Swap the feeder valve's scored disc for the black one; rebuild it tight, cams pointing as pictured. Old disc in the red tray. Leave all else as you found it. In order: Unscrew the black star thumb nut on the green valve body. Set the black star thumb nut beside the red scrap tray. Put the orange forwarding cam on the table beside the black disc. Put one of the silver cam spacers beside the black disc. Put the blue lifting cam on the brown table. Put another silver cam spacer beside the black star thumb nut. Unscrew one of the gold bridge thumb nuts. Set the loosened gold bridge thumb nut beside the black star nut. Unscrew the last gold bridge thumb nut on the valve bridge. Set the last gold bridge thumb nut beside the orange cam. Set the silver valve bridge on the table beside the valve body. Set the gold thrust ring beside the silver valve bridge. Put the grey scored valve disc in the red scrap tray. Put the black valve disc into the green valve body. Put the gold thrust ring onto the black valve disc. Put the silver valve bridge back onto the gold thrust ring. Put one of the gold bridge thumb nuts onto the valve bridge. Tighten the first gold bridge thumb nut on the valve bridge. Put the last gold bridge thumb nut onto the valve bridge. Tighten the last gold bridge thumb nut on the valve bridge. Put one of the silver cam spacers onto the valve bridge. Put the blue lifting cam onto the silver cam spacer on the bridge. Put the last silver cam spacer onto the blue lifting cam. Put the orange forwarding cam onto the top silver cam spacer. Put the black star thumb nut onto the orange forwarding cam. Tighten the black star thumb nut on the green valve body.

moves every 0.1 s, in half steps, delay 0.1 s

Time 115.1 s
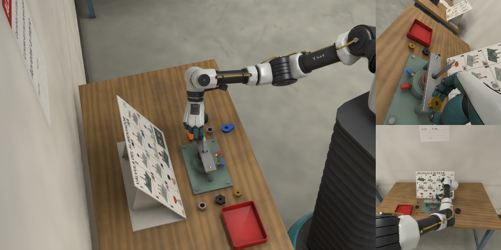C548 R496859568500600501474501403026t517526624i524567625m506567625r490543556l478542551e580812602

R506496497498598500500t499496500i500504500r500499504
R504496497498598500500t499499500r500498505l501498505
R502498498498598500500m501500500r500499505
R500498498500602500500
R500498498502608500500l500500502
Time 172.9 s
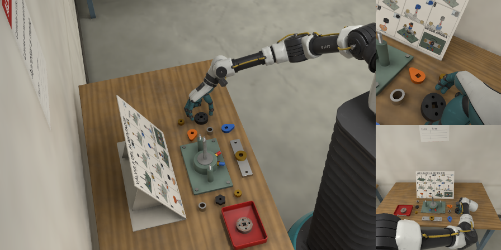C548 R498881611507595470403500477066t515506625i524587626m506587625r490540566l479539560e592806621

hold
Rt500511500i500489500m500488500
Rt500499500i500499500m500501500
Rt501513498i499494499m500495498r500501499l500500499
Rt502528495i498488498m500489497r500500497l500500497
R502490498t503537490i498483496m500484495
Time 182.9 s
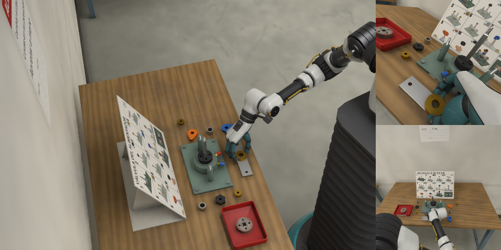C548 R534880558512596476412499452037t515520625i524572626m506572626r490540567l478539560e621823617

Rt502526492i499489497m500490496
R500494498t502526492i499486497m500488496r500500497l501500497
R500484498t502526492i499484496m500486496r500500497l501500497
R499470496r500500497
R499450496500496500500r500500497l500500498
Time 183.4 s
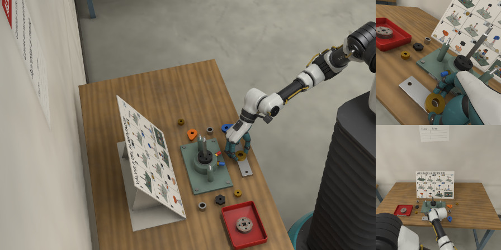C548 R534878558512596476412500452034t514524624i525572625m506572624r490540562l479539556e620822619

R495430497500490500500t503526492i497485497r500500497l500500498
R485410494500482500500
R468402489500476500500t504526492r500501497l500501498
R451402485500472498500
R439406483502472498500
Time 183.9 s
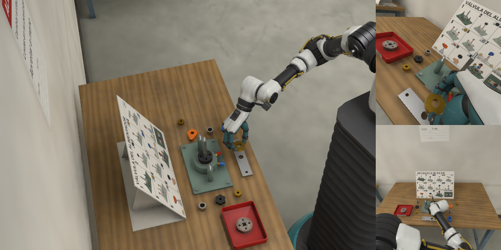C548 R530859557515596478419499441034t515523624i524572625m506571625r490540558l479540553e606808628

R430414481502472500500m500488496r500501499l500501499
R426418477500472500500
R424424478498472500500
R424428480500472500500r499501499l500501499
R430442481500476500500
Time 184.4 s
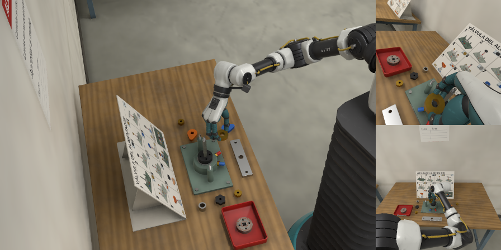C548 R512839553521596482436500423034t515523624i524572625m506571625r490541557l478541552e586810612

R443456483500480500500
R455476487500486502500
R470492491500490502500
R487500494
hold
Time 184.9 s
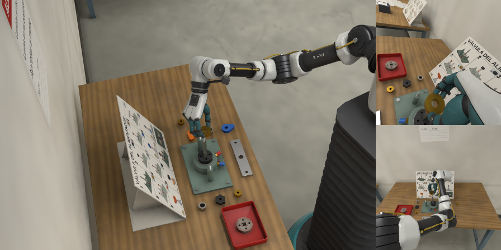C548 R500833550523596485447500415034t515523624i524572625m506571625r490542556l478542551e574809596

hold
hold
hold
R502496500
R504494501
hold
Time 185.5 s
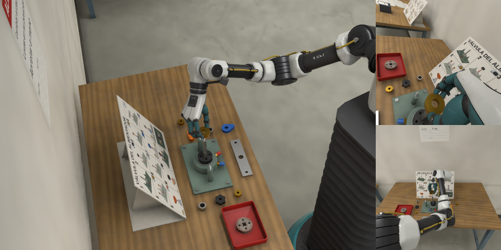C548 R500833550523596486447500415034t515523624i524572625m506571625r490542556l478542551e574809597

hold
hold
R504506499
R504516499
R504528499
R504534499
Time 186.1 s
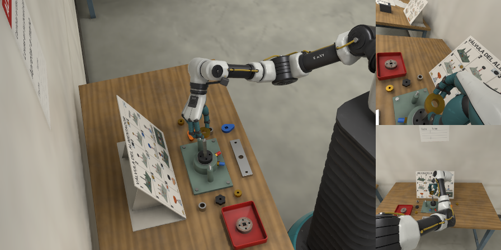C548 R500836550523596486447500415034t515523624i524572625m506571625r490542556l478542551e575810597

R504536499
R504532499
R502524500498500502500
R502518500
R504508499
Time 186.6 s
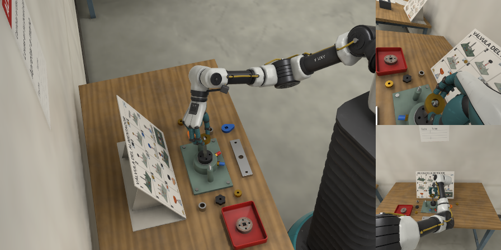C548 R500844550522596485447499415034t515523624i524572625m506571625r490542556l478542551e577812596

hold
hold
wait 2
R504508499
R502526500
R504548499
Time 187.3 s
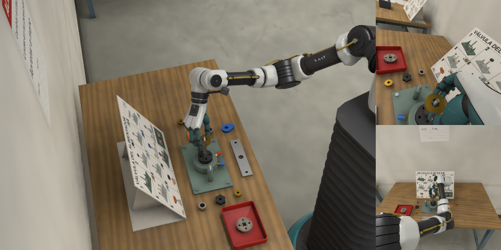C548 R500847550522596485447499415034t515523624i524572625m506571625r490542556l478542551e578813595

R504564499
R504568499
R502562500
R504546499
R504528499
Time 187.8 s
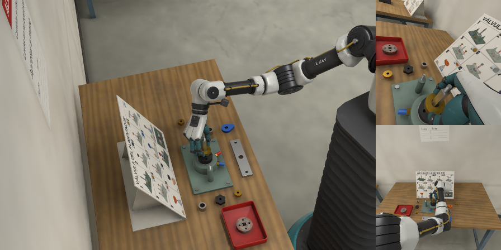C548 R500863550522596485447499415034t515523624i524572625m506571625r490542556l478542551e579816591

R504510499
hold
hold
Rt501514497i499492498m500494499r500501500
Rt500499500i500499500m500499500r500500499
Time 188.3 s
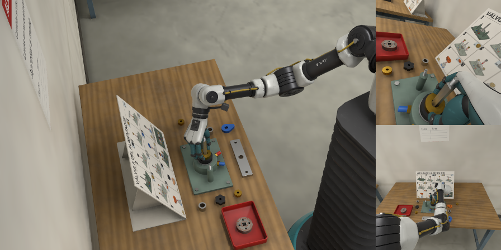C548 R500865550522596485447498415034t515523624i524572625m506571624r490542556l478542551e579816590

Rt500498500i500502500m500502500r500499500
R504498499t500496500i500504500m500504500r500499500
R504486499t500490500i500510500m500511501r500499502l500499501
R504468499t500490500i500509500m500513501r500499504l501497503
R502440498t500493500i500505500m501508501r500499507l500499504
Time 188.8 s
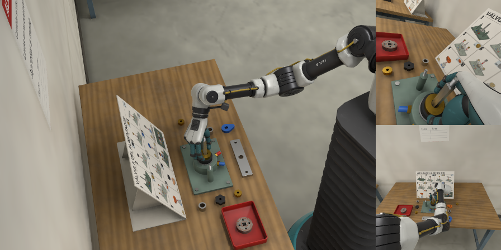C548 R500863550522596485447498415053t515513624i524581626m506581625r490541558l478541552e579816591

R502418498t500498500m501501500l500499503
R502398500l500501504
R506392501500502500500r500500502l501499504
R517402505502512502500r500500502l501499504
R534422511503522504500t500501500r500500503
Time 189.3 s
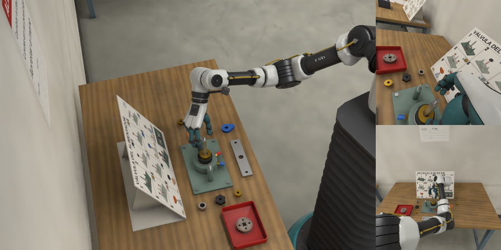C548 R501841551521597485445499417056t515511624i524582625m507582625r490540564l479539558e578811599

R560456521505528503500t501508500i500496500m500497500r500500501
R579486528505532505500t500501500i500499500m500499500r500500501
R588518531505532505500t501510499i500495499m500495499r500501499l500500499
R587538527505532503500t500498500i500499500m500499500r500500501l500500501
R578558522505534503500i500501500
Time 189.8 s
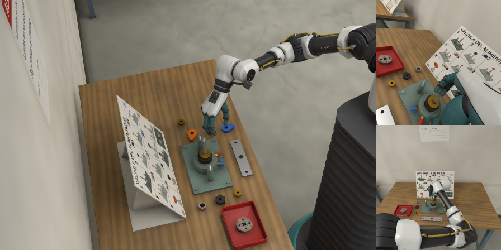C548 R518839558512598485425499434045t515518624i524578625m507578625r490540565l478539559e595801628

R572576517507536503500i500502500r500500501l500500501
R561590515507536503500i500501500
R549596513507536503500
R534596511509536503500
R521592507509534503500
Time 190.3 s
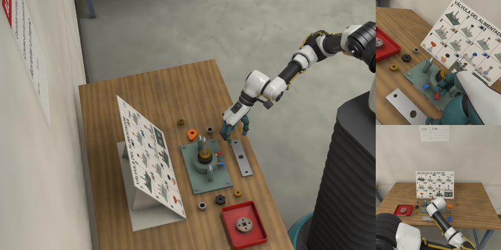C548 R532861562505599488408499461051t515514624i524580625m507579625r490540566l478539560e617815625

R514580502509528503500
R508558497506518501500
R502536498504512501500
hold
R500502498502502500500
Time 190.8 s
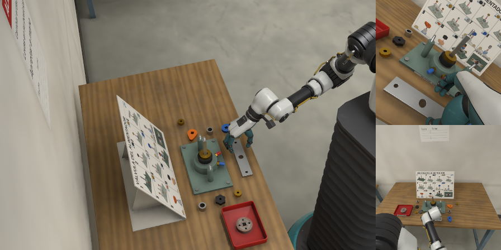C548 R534875563502600491403500476051t515514624i524580625m507579625r490540566l478539560e628828611

hold
hold
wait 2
R498498498
hold
R498498498
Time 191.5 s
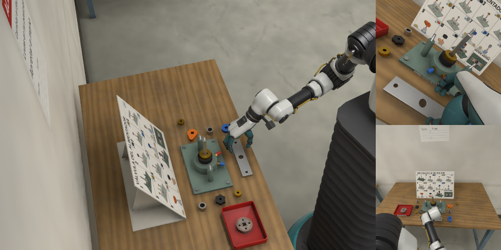C548 R534875563502600492403500476051t515514624i524580625m507579625r490540566l478539560e627828610

hold
R499498496
hold
hold
R502506498
R502514498500502500500
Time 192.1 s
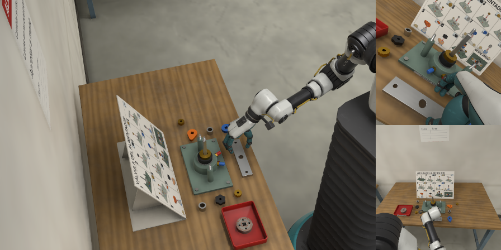C548 R533875562502600492403500476051t515514624i524580625m507579625r490540566l478539560e627829609

R502526498500504500500
R502532498500506500500
R502530498
R502520498t500505500i500495500m500495500
R500508498t500512500i500488500m500488500
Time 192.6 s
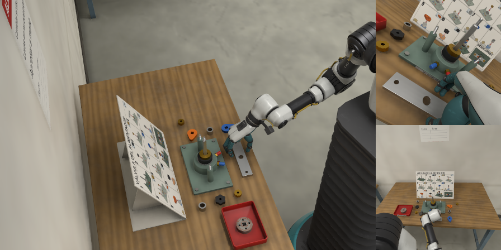C548 R534882562502600491402500479051t515514624i524580625m507579625r490540566l478539560e630831605

Rt500512500i500488500
Rt500508499i499497500m500497499r500500499l501500499
R502500498500500500500t502521495i499493498m499492497r500500497l501500497
Rt503534488i498486496m499486494
Rt504536487i498483495m499483494r500500497l501500497
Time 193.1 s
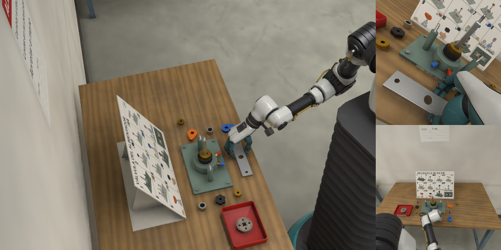C548 R534883562502600491402500479035t515522624i524572625m506572625r490540564l479539558e630831605

R500494498498500498500t504537486i498480495m499480493r500500497l501500497
R500488500494500499500i498480494
R500482500494500499500r500500497l500500498
R500474498494500499500t503535487i498481495m499482494r500500497l500500498
R499458496t503534488i499483495m500483494l500500498
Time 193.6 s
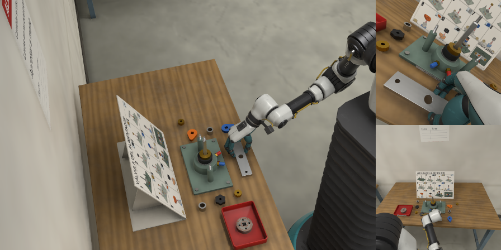C548 R534881563502599488402500479034t515523624i523572625m506571625r490540560l479539555e629829609

R497438496t503532489i499484496m500484495r500501497l500501498
R487416494t503530490m500485495
R472400492498498500500t502529490i498485496l500501499
R456396489t502528491i498486496m499486495r500501499l500501499
R443398485t502527491
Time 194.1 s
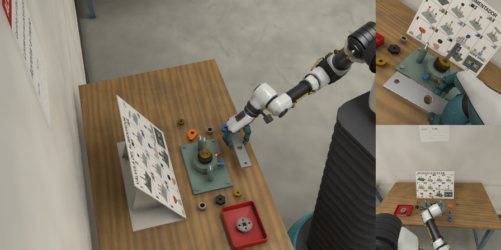C548 R530863562502599486402499478034t515523624i524572625m507572625r490541557l479540552e619822618

R432404480r499501499l500501499
R428410479
R424414478500498500500t503530490i499485496m499485495r499502499
R422420480t503532489
R430432483t503533489i498484496m499484495
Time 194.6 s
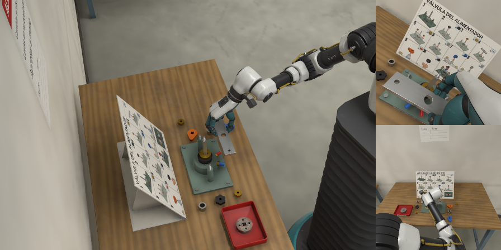C548 R513841557503599486403500477034t515522624i524571625m506571625r490542556l478541551e597820609

R439446483
R453470487t503532489
R466490489
R483498495
hold
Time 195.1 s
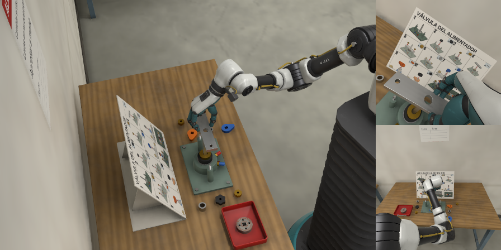C548 R500833554503599486403500477034t515522624i523571625m506571625r489543556l478541551e587820597

Rt503531490i499485496m500485495
R504496497
hold
R502496498
hold
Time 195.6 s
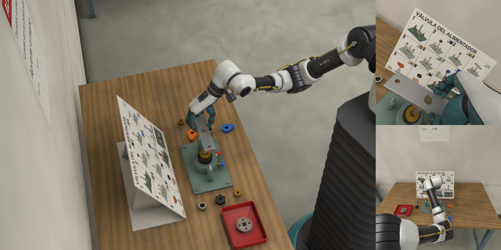C548 R499833554503599486403500477034t515522624i523571625m506571625r489543556l478541551e587820597

hold
R504494501
hold
hold
hold
R504508497502500500500
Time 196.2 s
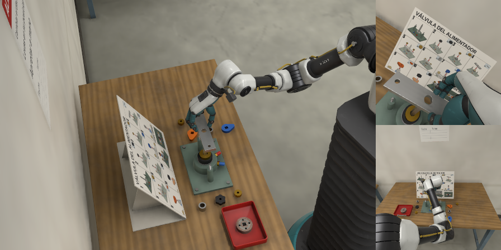C548 R499833555503599486403500477034t515522624i523571625m506571625r489543556l478541551e588820598

R503522495
R505538495502500500500
R504542497
R504540499t502530490
R502536500
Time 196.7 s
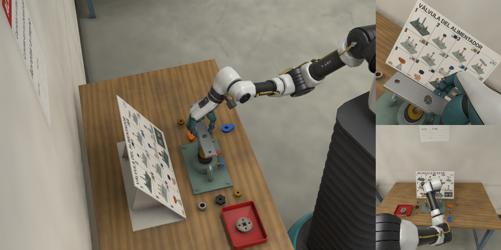C548 R500842554503599488403500477034t515522624i523571625m506571625r489543556l478541551e591823595

R502540500
R504548499
R504546497
R502532498
R502516498
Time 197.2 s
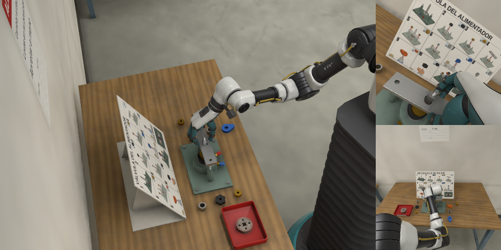C548 R500853554503599487403500477034t514522624i523571625m506571625r489543556l478541551e595826593

hold
hold
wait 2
R502498500500500502500
R502498500501500504500
R504500499501502504500
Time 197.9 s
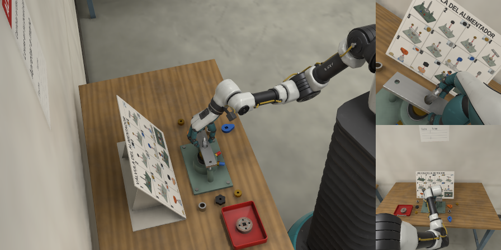C548 R500855554502599488403499477034t514522624i523571625m506571625r489543556l478541551e596827593

R504500497499502504500
R504502497499502504500
R502504498
R502510500
R502518500
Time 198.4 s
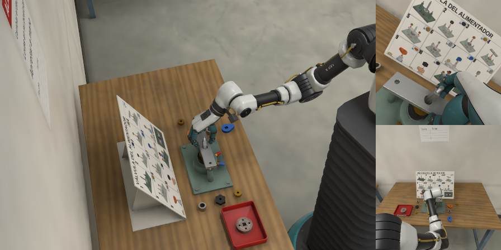C548 R500857554499599487402497478034t514522624i523571625m506571625r489543556l478541551e597828593

R504522499
R504522497
R504516497
R502508500
R502500500
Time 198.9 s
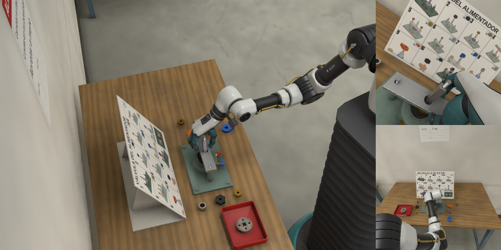C548 R500862554499599487402497478034t514522624i523571625m506572625r489543556l478541551e599829592

hold
hold
Rt501516497i499492499m500492498
Rt500501500i500500501m500499500
Rt500498500i500502500m500502500
Rt500496500i500504500m500504500
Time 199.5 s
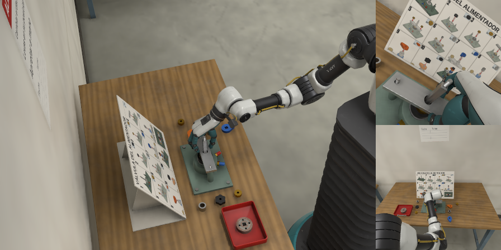C548 R500862554499599487402497478037t514521624i523573626m506573626r489543556l478541551e599829591

R502486500t500490499i500509499m500509499r500499502l500499501
R502468500t501491500i500509500m500509500r501497503l501497503
R502444498t501495500i500504500m500504500r500499505l501498505
R502426498r500499503
R502418498t500501500r500501505
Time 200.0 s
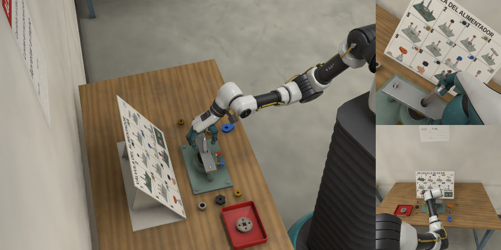C548 R500853554499599487402496478054t515512624i523581626m506581625r490541560l479539555e597827594

R500420502r500499505l500501503
R496444511t500501500l500500504
R490464526502500500500t500505500i500495500m500495500r500499503
R480488550504498499500
R471502571504498499500t500505500i500495500m500495500
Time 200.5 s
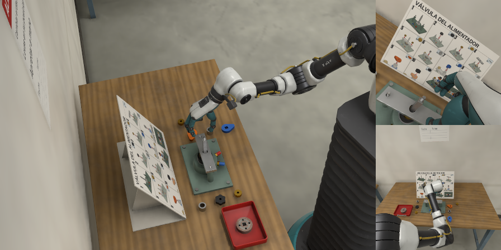C548 R497842559499599488403497478046t515516624i523577626m506577625r490540566l478539560e591821601

R462514589506500499500t500504500i500496500m500496500
R458522596506500501500t500499500i500499500m500499500
R458530596506500501500t501508499i500495499m500495499r500500499l501500499
R460538595506500501500t500502500i501499500m500499500r500501500l501500500
R462544591506500501500t501508499i500495499m500496499r500500499l500500499
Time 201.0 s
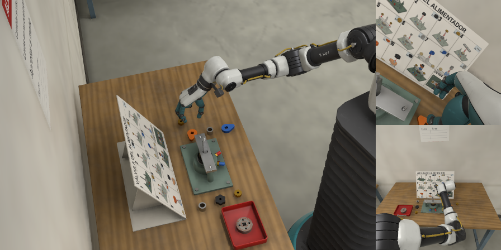C548 R487849583500600493403498477035t515522624i523572625m506572625r490540566l479539559e588811612

R463552589506500501500t500499500i500501500m500501500r500500501l500500501
R465562583506500501500i500501500
R469572574506500501500t499497501
R476574554506500501500
R486572537506500501500
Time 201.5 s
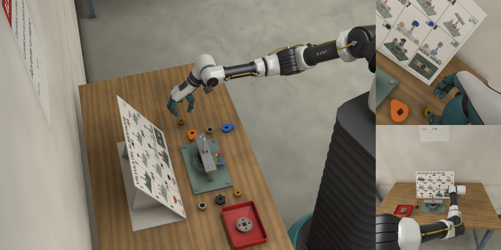C548 R478865603500600498403500477037t515521624i524573625m506573625r490540567l479539560e582810607

R494558515
R501538504504500501500
R504516499
R504504497
hold
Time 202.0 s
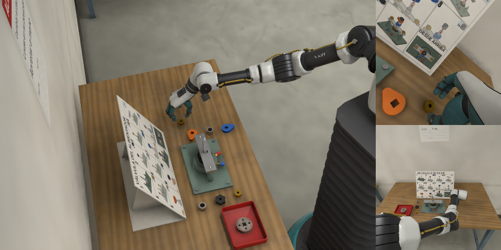C548 R477875606500600500403500477037t515521625i524573625m506573625r490540567l479539560e579810601

hold
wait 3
R506494497
hold
R504494499
hold
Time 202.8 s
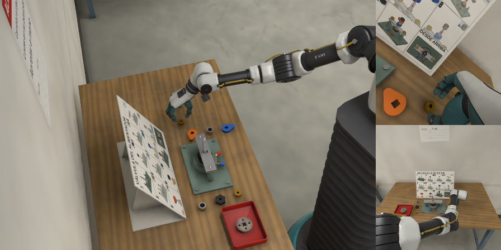C548 R477874605500600500403500477037t515521625i524573625m506573625r490540567l479539560e579811602

hold
hold
R504502497
R502512498
R502522498
R502526498500500500500
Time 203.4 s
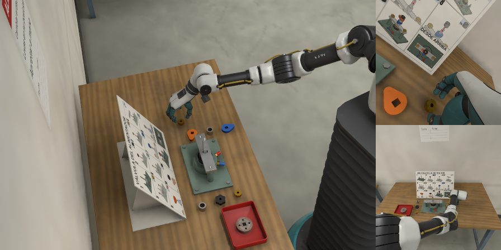C548 R477877605500600500403500477037t515521625i524573625m506573625r490540567l479539560e577810599

R504524497
R504518497t500507500i500494500m500495500
Rt500512500i500488500m500489500
Rm500489500
R502494500t501508498i500497499m500497499r500500499l500500499
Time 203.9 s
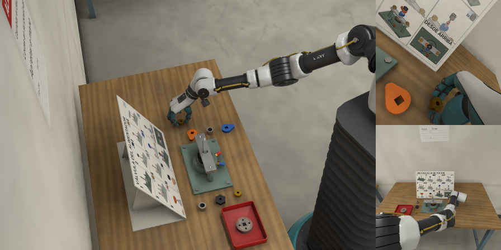C548 R477882605500600500403500477021t515528625i524564626m506565625r490540567l479539560e575810596

Rt502518494i499494497m500495497r500500497l500500497
Rt503529488i498489495m500490494l501500497
R504492497t503528488i498485495m499487494r500500497
R506480497t503527489i497484495m499486494r500500497l501501497
R506466499500498500500r500500497
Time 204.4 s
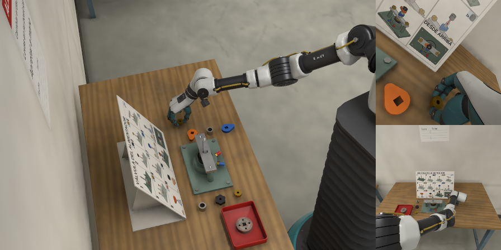C548 R477881605500600500403500477017t516533623i525565625m505565624r490540563l479539557e576810597

R506446499500486500500r500500497
R505430495500470500500t502526489r500500497l500500498
R510422484500452500500
R516422473500438500500r500501497l500500498
R524428460500432500500
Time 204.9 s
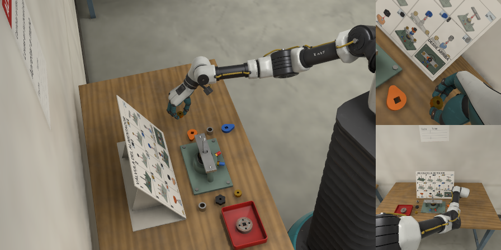C548 R478866603500600501414500449017t515533624i524565625m505565624r490540559l479540553e577806605

R528434449498430500500
R533446438498430498500r499501499l500501499
R536454432498428498500
R539464427500428498500
R541472427500428498500t501526489r500501499l500501499
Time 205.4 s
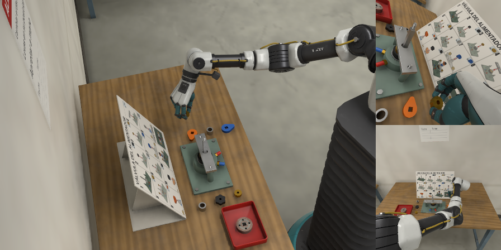C548 R486854588500600500458500409017t515533624i524565625m505565624r490542557l478541552e572802604

R541478425500430498500
R541482425498430498500
R539486429498436500500
R535490438500444500500
R527492453500458500500
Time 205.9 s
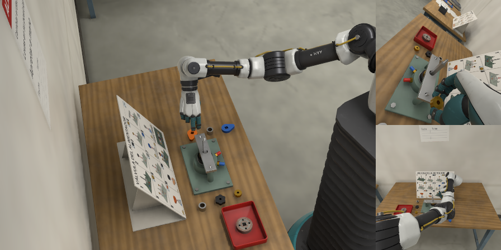C548 R494851572499600500512500401017t514533624i524565625m505565624r490542556l478542551e567802592

R519494469500470498500
R512496486
hold
R506496497500500500500
hold
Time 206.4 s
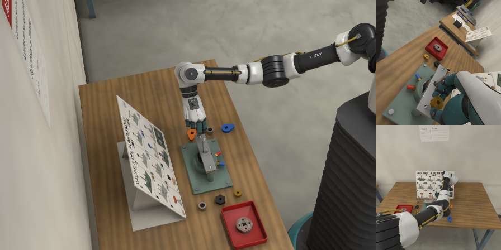C548 R496851568500600500526500403017t514533624i524565625m505565624r490542556l478542551e566802588

hold
R504506499500498500500
R504516501500496500500
R504522501
R504522501
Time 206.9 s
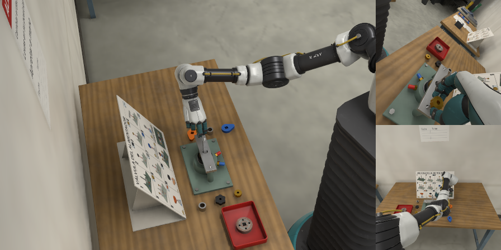C548 R496854568500600500527500404017t514533624i524565625m505565624r490542556l478542551e565801586

R504518501500498502500
R504512501
hold
hold
R502502500
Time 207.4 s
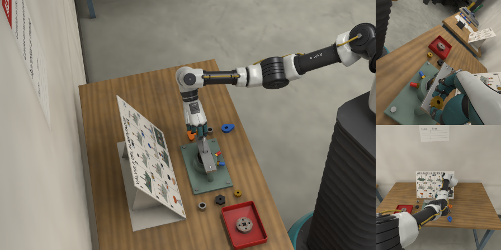C548 R497856568499600500528500404017t514533623i524565625m505565624r490542556l478542551e565801585

R500498498
hold
R503496493
R507494493
R509494494
